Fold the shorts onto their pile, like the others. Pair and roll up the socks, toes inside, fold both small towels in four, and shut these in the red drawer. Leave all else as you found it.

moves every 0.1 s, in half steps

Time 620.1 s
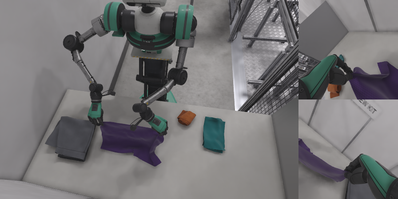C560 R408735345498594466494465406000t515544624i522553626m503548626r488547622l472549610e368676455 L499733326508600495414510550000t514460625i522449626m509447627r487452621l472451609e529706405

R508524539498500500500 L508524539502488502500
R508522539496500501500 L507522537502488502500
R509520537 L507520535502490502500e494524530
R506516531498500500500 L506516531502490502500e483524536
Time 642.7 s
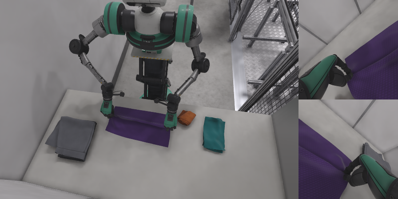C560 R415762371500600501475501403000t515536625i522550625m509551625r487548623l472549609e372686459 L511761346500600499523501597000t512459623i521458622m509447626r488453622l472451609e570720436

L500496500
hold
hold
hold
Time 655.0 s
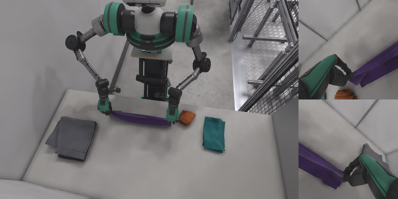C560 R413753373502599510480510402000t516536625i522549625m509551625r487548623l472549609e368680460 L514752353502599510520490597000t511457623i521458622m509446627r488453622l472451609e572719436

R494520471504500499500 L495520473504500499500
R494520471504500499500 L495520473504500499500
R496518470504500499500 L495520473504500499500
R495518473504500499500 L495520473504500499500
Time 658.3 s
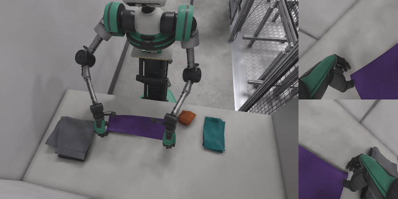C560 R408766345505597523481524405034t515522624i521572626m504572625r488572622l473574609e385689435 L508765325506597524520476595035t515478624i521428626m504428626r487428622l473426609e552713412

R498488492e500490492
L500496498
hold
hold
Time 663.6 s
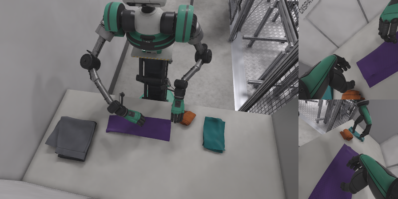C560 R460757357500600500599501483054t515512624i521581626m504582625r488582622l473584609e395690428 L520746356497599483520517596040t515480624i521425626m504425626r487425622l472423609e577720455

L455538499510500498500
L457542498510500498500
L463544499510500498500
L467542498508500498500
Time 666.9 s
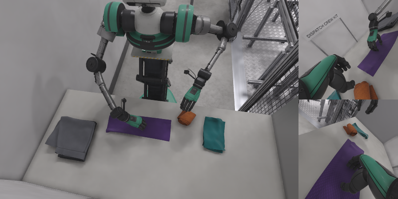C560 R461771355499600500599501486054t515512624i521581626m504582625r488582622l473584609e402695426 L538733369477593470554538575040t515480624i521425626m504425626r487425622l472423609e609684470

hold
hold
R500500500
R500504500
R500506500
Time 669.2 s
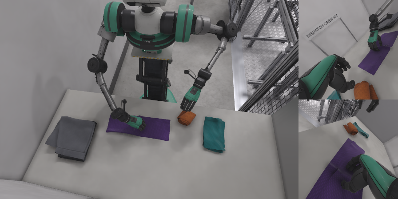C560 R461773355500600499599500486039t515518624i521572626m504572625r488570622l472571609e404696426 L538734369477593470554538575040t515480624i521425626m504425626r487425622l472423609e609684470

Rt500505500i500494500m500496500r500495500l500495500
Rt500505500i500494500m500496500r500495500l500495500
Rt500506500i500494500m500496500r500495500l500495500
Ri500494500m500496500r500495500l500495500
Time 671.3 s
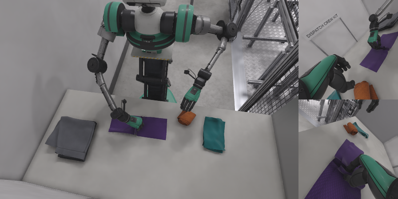C560 R460773355500600499599500486001t516537624i520553626m506552625r488548622l473549609e404696426 L538734369477593470554538575040t515480624i521425626m504425626r487425622l472423609e609684470

R499510504
hold
hold
hold
hold
R501508504
hold
hold
R499510504
hold
R499508504
hold
hold
hold
R499510504
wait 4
R499508504
hold
hold
hold
R500496502
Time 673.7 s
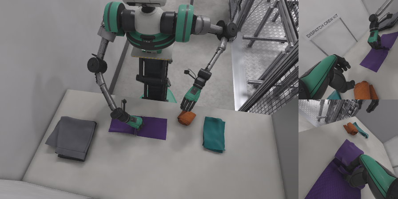C560 R461773355500600499599500486001t516537624i520554626m507552625r488548622l473549609e404696426 L538734369477593470554538575040t515480624i521425626m504425626r487425622l472423609e609684470

R501490504
R501480504
R498468502
R498460500502500500500
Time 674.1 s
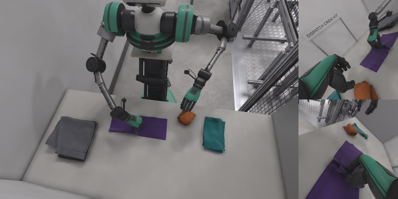C560 R460769355500600500599500486000t516538624i520554626m507553625r488548622l473549609e401695426 L538734369477593470554538575040t515480624i521425626m504425626r487425622l472423609e609684470

R500458502
R500464502
R500468500
R500476500
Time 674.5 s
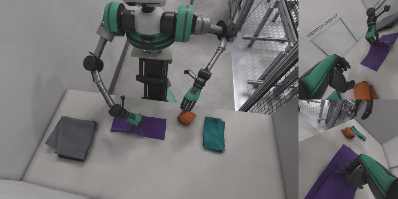C560 R461761355500600500599500486000t516538624i520554626m507552625r488548622l473549609e399692426 L538734369477593470554538575040t515480624i521425626m504425626r487425622l472423609e609684470

R500482500
hold
hold
hold
hold
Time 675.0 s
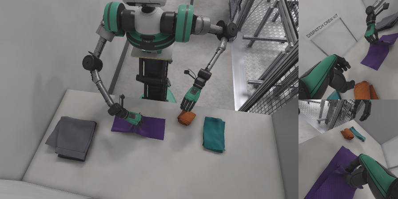C560 R461759355500600500599500486000t516538624i520554626m507552625r488548622l473549609e398691426 L538734369477593470554538575040t515480624i521425626m504425626r487425622l472423609e609684470

R498486500
R498470500
R500452500500500498500
R500440502e479474498
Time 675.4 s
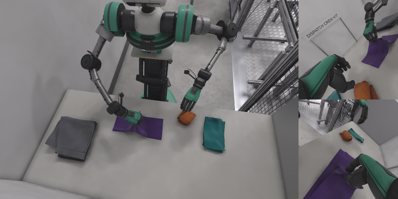C560 R461752355501600500599499486000t516538624i520554626m507552625r488548622l473549609e396690426 L538734369477593470554538575040t515480624i521425626m504425626r487425622l472423609e609684470

R498434500500502498500
R500434500
R500434500502500498500
R500432502501500496500
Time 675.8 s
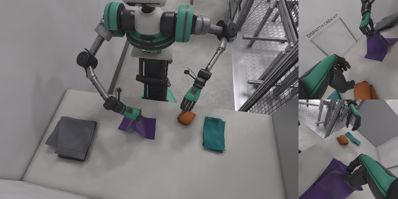C560 R461738355502600500599498485000t516538624i520554626m507552625r488548622l473549609e392684426 L538734369477593470554538575040t515480624i521425626m504425626r487425622l472423609e609684470

R498434502499500496500
R498434500
R498434502499502496500
R497432505500506492500e479476508
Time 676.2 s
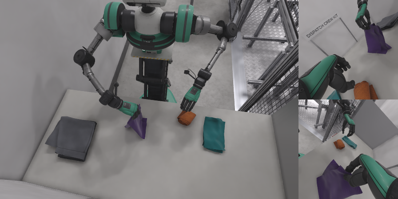C560 R460725356505600499599495484000t516538624i520554626m507552625r488548622l473549609e389680426 L538734369477593470554538575040t515480624i521425626m504425626r487425622l472423609e609684470

R496434509500508490500e474476513
R496436511498508490500
R496442513498508492500
R496450513499506494500
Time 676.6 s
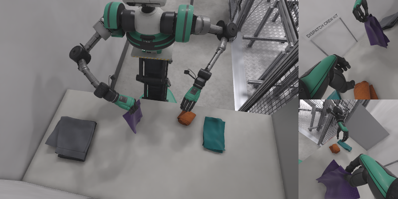C560 R460712358511599497597489478000t516538624i520554626m507553625r488548622l473549609e384676429 L538734369477593470554538575040t515480624i521425626m504425626r487425622l472423609e609684470

R498462509501504494500
R499474506
R498486502500502498500
hold
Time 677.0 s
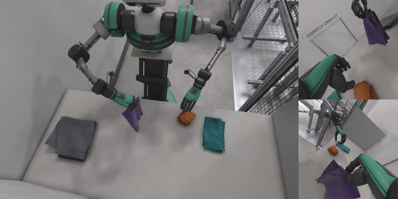C560 R460707359513599497596486477000t516538624i520554626m507553625r488548622l473549609e382675431 L538734369477593470554538575040t515480624i521425626m504425626r487425622l472423609e609684470

hold
hold
hold
hold
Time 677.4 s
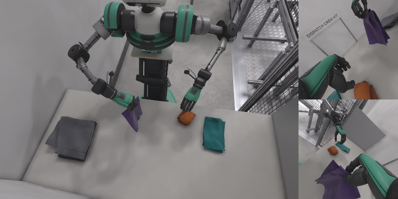C560 R460707359513599497596486477000t516538624i520554626m507553625r488548622l473549609e382675431 L538734369477593470554538575040t515480624i521425626m504425626r487425622l472423609e609684470

hold
hold
hold
hold
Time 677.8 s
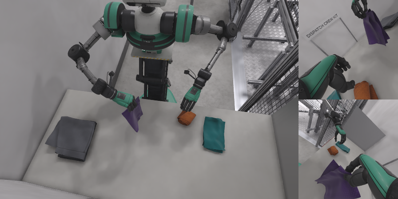C560 R460707359513599497596486477000t516538624i520554626m507553625r488548622l473549609e382675431 L538734369477593470554538575040t515480624i521425626m504425626r487425622l472423609e609684470

hold
hold
hold
hold
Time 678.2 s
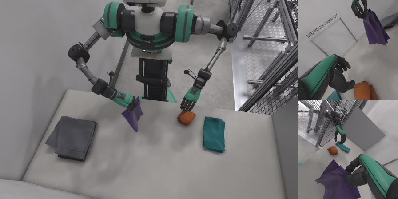C560 R460707359513599497596486477000t516538624i520554626m507553625r488548622l473549609e382675431 L538734369477593470554538575040t515480624i521425626m504425626r487425622l472423609e609684470

B500500501
B499501507
B497504516
B494506526
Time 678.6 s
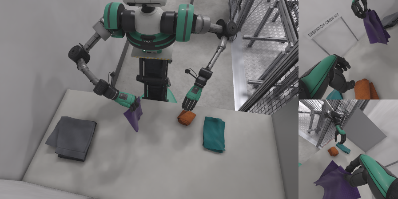C560 R463708359514599497597486480000t516538624i520554626m507553625r488548622l473549609e384675429 L542734371478593469552537577040t515480624i521425626m504425626r487425622l472423609e610684473

B492508536
B491510547
B489512556
B487513563
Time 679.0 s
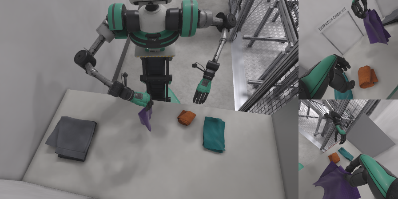C560 R485708359514599499599486493000t516538624i520554626m507553625r488548622l473549609e394675419 L561734383483593467541538583040t515480624i521425626m504425626r487425622l472423609e613684491

B486515569
B485516575
B483517580
B482517583
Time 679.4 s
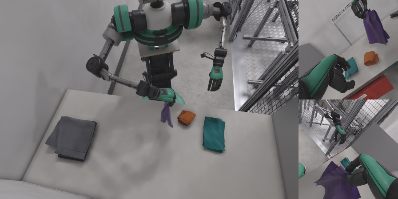C560 R517708366514599502598486515000t516538624i520554626m507552625r488548622l473549609e415675405 L586734406490593464522538590040t515480624i521425626m504425626r487425622l472423609e613684522

B482518585
B482517585
B483517584
B484517581
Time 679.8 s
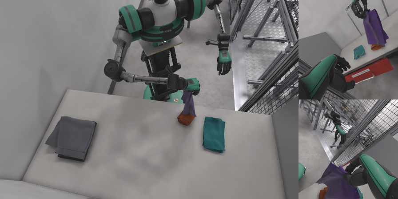C560 R549707382513599505591486538000t517539624i520554626m507552625r488548622l473549609e441675395 L607734437499593462499538593040t515480624i521425626m504425626r487425622l472423609e605684556

B484517577
B485515572
R499498502 B486514566
B488512558
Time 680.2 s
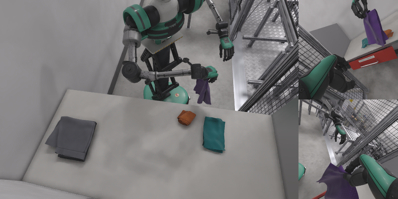C560 R573707401511599508582486556000t518539624i520554626m507552625r488548622l473549609e465675391 L618734466507593463481538591040t515480624i521425626m504425626r487425622l472423609e592684584

B490511550
B492508541
B494507531
B496504520
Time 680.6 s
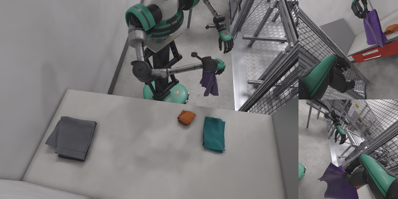C560 R583707413510599509575486564000t518539624i520554626m507552625r488548622l473549609e479675392 L621734483511593464471538588040t515480624i521425626m504425626r487425622l472423609e581684598

B498502509
hold
hold
hold
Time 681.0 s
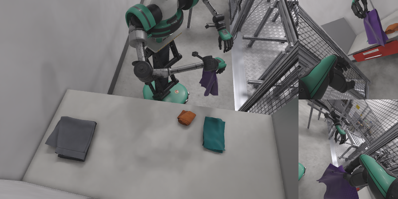C560 R584707414510599509575486565000t518539624i520554626m507552625r488548622l473549609e481675392 L621734484511593464470538588040t515480624i521425626m504425626r487425622l472423609e579684600

hold
hold
hold
E501504
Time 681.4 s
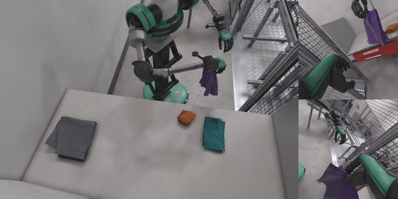C560 R584707414510599509575486565000t518539624i520554626m507552625r488548622l473549609e481675392 L621734484511593464470538588040t515480624i521425626m504425626r487425622l472423609e580684600

E509519
E519539
E525549
E520540
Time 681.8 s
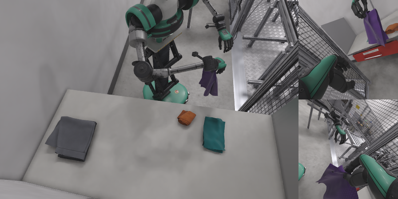C560 R584707414510599509575486565000t518539624i520554626m507552625r488548622l473549609e481675392 L621734484511593464470538588040t515480624i521425626m504425626r487425622l472423609e580684600

hold
hold
hold
hold
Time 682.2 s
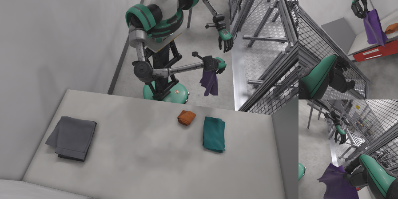C560 R584707414510599509575486565000t518539624i520554626m507552625r488548622l473549609e481675392 L621734484511593464470538588040t515480624i521425626m504425626r487425622l472423609e580684600

hold
hold
hold
hold
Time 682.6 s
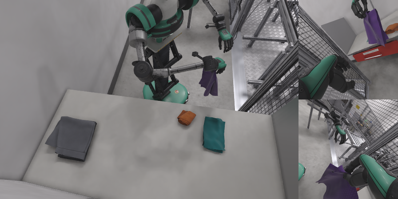C560 R584707414510599509575486565000t518539624i520554626m507552625r488548622l473549609e481675392 L621734484511593464470538588040t515480624i521425626m504425626r487425622l472423609e580684600

hold
hold
hold
hold
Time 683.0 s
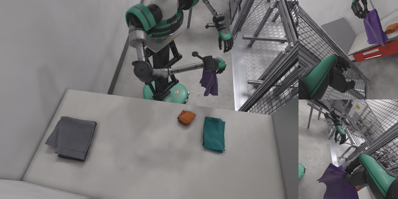C560 R584707414510599509575486565000t518539624i520554626m507552625r488548622l473549609e481675392 L621734484511593464470538588040t515480624i521425626m504425626r487425622l472423609e580684600

hold
hold
hold
hold
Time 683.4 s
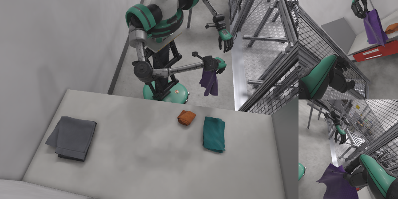C560 R584707414510599509575486565000t518539624i520554626m507552625r488548622l473549609e481675392 L621734484511593464470538588040t515480624i521425626m504425626r487425622l472423609e580684600

hold
hold
hold
hold
hold
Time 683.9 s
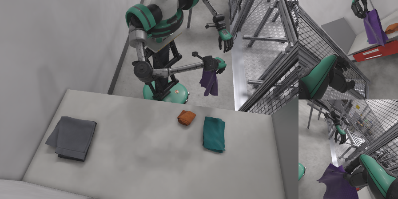C560 R584707414510599509575486565000t518539624i520554626m507552625r488548622l473549609e481675392 L621734484511593464470538588040t515480624i521425626m504425626r487425622l472423609e580684600

hold
hold
hold
R500498500 L500502500
L500506500
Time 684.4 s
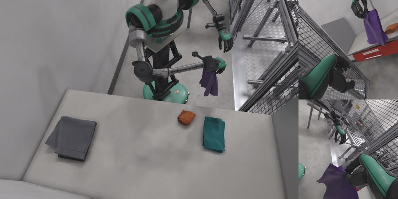C560 R584707414510599509575486565000t518539624i520554626m507552625r488548622l473549609e481675392 L621734484511593464470538588040t515480624i521425626m504425626r487425622l472423609e580684600

Re502506499 L500510500e497514500
R500498500e502512496 L500516500e497522500
Re503518495 L500522500e497528500
Re503518495 L500524500e497530500
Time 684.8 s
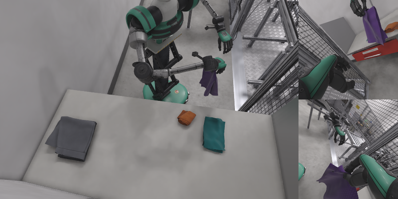C560 R584707414511599509575486565000t518539624i520554626m507552625r488548622l473549609e481677391 L621737484511593464470538588040t515480624i521425626m504425626r487425622l472423609e579687600

Re503520495 L500528500e496532498
Re505522493 L498532501e496536498
R498496501e506524492 L500536500e497538500
Re506528492 L500540500e499542498
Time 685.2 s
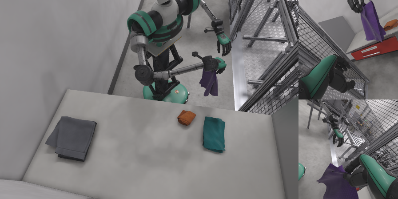C560 R584707414510599509575486565000t518539624i520554626m507552625r488548622l473549609e482682390 L621744484511593464470538588040t515480624i521425626m504425626r487425622l472423609e578695600

Re509528492 L499540498e497544497
Re509528492 L499542498e496544498
Re511526491 L500544500e497542497
Re511526491 L500546500e497542497
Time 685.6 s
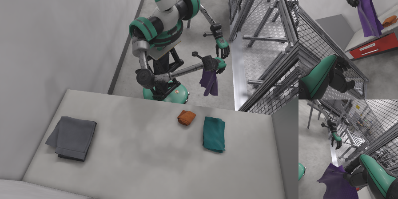C560 R584707414511599509575486565000t518539624i520554626m507552625r488548622l473549609e484687388 L621753484511593464470538588040t515480624i521425626m504425626r487425622l472423609e578704599

Re511528491 L500546500e497542497
Re511528491 L500544500e497542497
Re512528490 L500542500e496542498
Re513530491 L500540500e496542498
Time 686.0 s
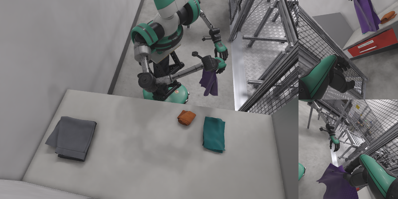C560 R584707414511599509575486565000t518539624i520554626m507552625r488548622l473549609e486693386 L621763484511593464470538588040t515480624i521425626m504425626r487425622l472423609e577712599

R500500500e513530491 L500538500e496540498
Re513528491 L500534500e496536498
Re513524491 L500532500e496532498
Re512518492 L500528500e496528498
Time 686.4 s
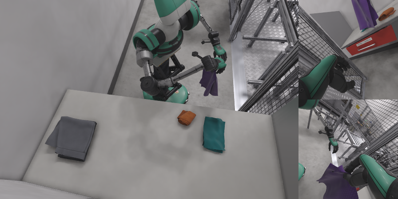C560 R584707414511599509575486565000t518539624i520554626m507552625r488548622l473549609e489699384 L621770484511593464470538588040t515480624i521425626m504425626r487425622l472423609e576720598

R500500500e509514495 L500522500e497522497
Re507512496 L498518501e499518498
L498512501e497512500
L498510501e499508498
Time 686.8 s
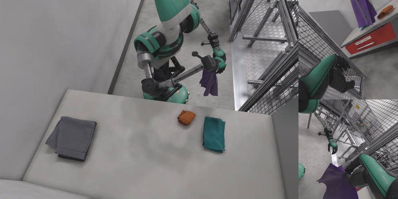C560 R584707414511599509575486565000t518539624i520554626m507552625r488548622l473549609e490702383 L621774484511593464470538588040t515480624i521425626m504425626r487425622l472423609e576724598

L500502500e497504500
L500502500
hold
hold
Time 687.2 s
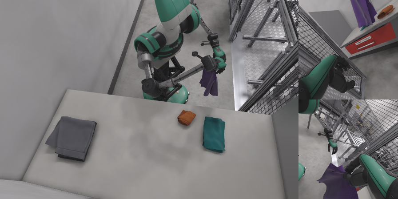C560 R584707414511599509575486565000t518539624i520554626m507552625r488548622l473549609e490702383 L621775484512593464470538588040t515480624i521425626m504425626r487425622l472423609e575725598

hold
hold
hold
hold
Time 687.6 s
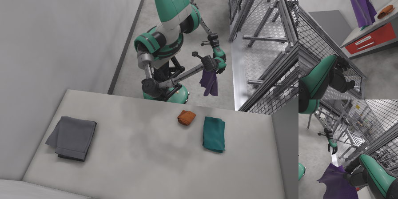C560 R584707414511599509575486565000t518539624i520554626m507552625r488548622l473549609e490702383 L621775484511593464470538588040t515480624i521425626m504425626r487425622l472423609e575725598

hold
hold
hold
hold
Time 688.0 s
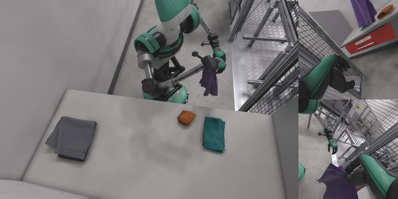C560 R584707414511599509575486565000t518539624i520554626m507552625r488548622l473549609e490702383 L621775484511593464470538588040t515480624i521425626m504425626r487425622l472423609e575725598

hold
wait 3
R497502497500504500500 L501500486497504500500t500497500i500503500m500503500r500503500l500502500
R495504494502508499500 L501500467497506500500t500493499i500505499m500503499l500503500
R491506489502514499500 L501500449494510500500t500498500i500503500m500503500r500502500l500502500
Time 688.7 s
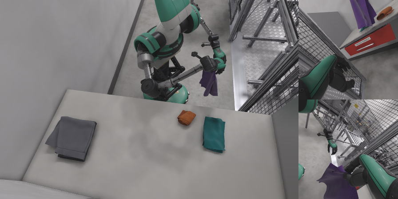C560 R583708413511599509577485562000t518539624i520554626m507552625r488548622l473549609e489702383 L621775479510592462473539588033t515476624i521429625m504428625r487428622l472426609e579726596

R490506488502520496500 L502500435493514498500t500493499i500505499m500502499l500501500
R488506486502522496500 L501502428490516498500t500502500i500499500m500501500
R488506486502522496500 L501502425490516498500i500499500
R487506488503520497500 L501502428490516498500t500504501m500499501
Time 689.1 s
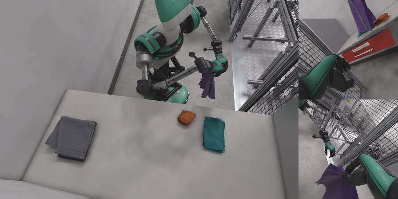C560 R581709410515598508585483549000t518539624i520554626m507552625r488548622l473549609e482703383 L622775464507590456483545588033t515477624i521429625m504429625r487428622l472426609e593729589

R487506488503520497500 L501502428490516498500
R488508486502522496500 L500504429490516498500
R488508486502522496500 L498504428490516498500
R487506488502522496500 L495504427490516498500e534532442
